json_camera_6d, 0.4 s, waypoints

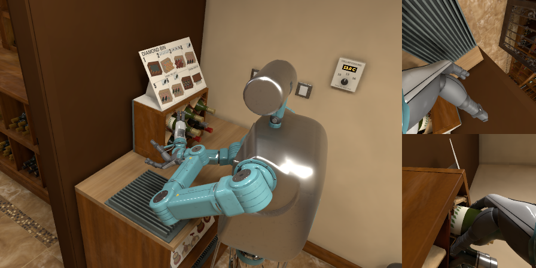R -127 -56 1624, -21 -31 93, 30 -92 -25, 96, tips 15 -12 123, 21 105 125, 4 105 125. L -211 77 1295, -87 -48 16, 29 -73 -62, 96, tips 15 11 123, 21 -104 125, 4 -105 126. Base. Camera 1053, 10 -85 -52
{"right": {"position": [-0.127, -0.056, 1.624], "rotation": [-0.932, -0.222, -0.285, 0.295, -0.923, -0.245], "gripper": 0.096, "thumb": [0.015, -0.012, 0.123], "index": [0.021, 0.105, 0.125], "middle": [0.004, 0.105, 0.125]}, "left": {"position": [-0.211, 0.077, 1.295], "rotation": [-0.409, 0.489, -0.770, 0.290, -0.731, -0.618], "gripper": 0.096, "thumb": [0.015, 0.011, 0.123], "index": [0.021, -0.104, 0.125], "middle": [0.004, -0.105, 0.126]}, "base": [0.000, 0.000, 0.000]}

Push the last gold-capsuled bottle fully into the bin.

{"right": {"position": [-0.130, -0.051, 1.622], "rotation": [-0.932, -0.222, -0.286, 0.294, -0.925, -0.242], "gripper": 0.096, "thumb": [0.015, -0.009, 0.124], "index": [0.021, 0.104, 0.125], "middle": [0.004, 0.104, 0.126]}, "left": {"position": [-0.211, 0.077, 1.295], "rotation": [-0.410, 0.489, -0.770, 0.289, -0.731, -0.618], "gripper": 0.096, "thumb": [0.015, 0.010, 0.124], "index": [0.021, -0.105, 0.125], "middle": [0.004, -0.105, 0.126]}, "base": [0.000, 0.000, 0.000]}
